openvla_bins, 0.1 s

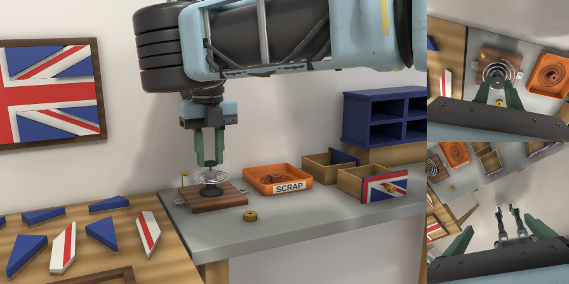R 349 -209 525, 4 97 25, 98 -8 16, 110. L -7 35 781, 4 97 25, 94 -12 31, 30. Camera 317, -4 -97 -25

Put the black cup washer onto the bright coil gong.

128 128 128 128 128 128 255 128 130 128 128 128 128 1
